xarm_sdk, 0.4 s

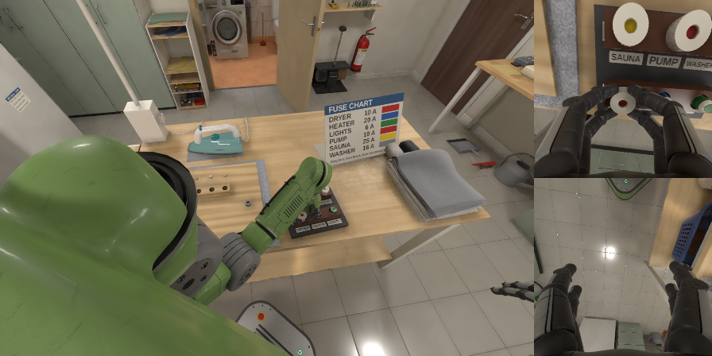R 469 -414 204, 0 1 -100, 58 81 1, 126, tips 18 -74 147, 18 74 147, -18 74 147, -18 -74 147. L 460 159 62, -1 0 -100, 80 -60 -1, 11, tips 19 13 145, 18 -14 145, -18 -14 145, -18 13 145. Base. Head 37 53. Camera 93 43 769, 48 37 -80, 60 -80 0
right.set_servo_cartesian([468.7, -413.7, 204.5, 179.6, -0.1, 144.3])
right.set_gripper_position(850)
right.move_thumb(18.4, -73.9, 146.7)
right.move_index(18.4, 73.7, 146.7)
right.move_middle(-18.4, 73.7, 146.7)
right.move_ring(-18.4, -73.7, 146.7)
left.set_servo_cartesian([459.5, 158.8, 62.3, -179.6, 0.0, 53.5])
left.set_gripper_position(73)
left.move_thumb(19.3, 13.0, 145.5)
left.move_index(18.4, -13.8, 145.2)
left.move_middle(-18.4, -14.0, 145.4)
left.move_ring(-18.4, 13.5, 145.4)
base.move(0.0, 0.0, 0.0)
head.move(37.1, 52.7)

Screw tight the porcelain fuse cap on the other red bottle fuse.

right.set_servo_cartesian([468.3, -413.5, 204.8, 179.6, -0.1, 144.3])
right.move_ring(-18.4, -73.6, 146.7)
left.set_servo_cartesian([459.2, 159.6, 63.6, -180.0, 0.2, 10.2])
left.set_gripper_position(0)
left.move_thumb(18.3, 4.0, 141.5)
left.move_index(18.4, 0.4, 139.0)
left.move_middle(-18.4, -0.9, 139.2)
left.move_ring(-18.4, -1.5, 138.4)
base.move(-0.1, 0.0, 0.0)
